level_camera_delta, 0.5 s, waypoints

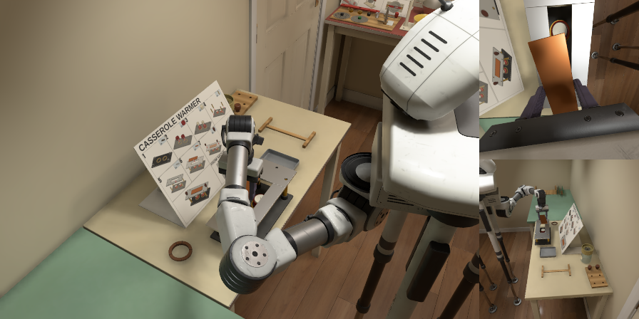R -8 848 825, 0 100 0, 93 0 -37, 56. Base. Camera 1011, -1 66 75, 100 1 0

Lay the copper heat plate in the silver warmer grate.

R541538544501519499490
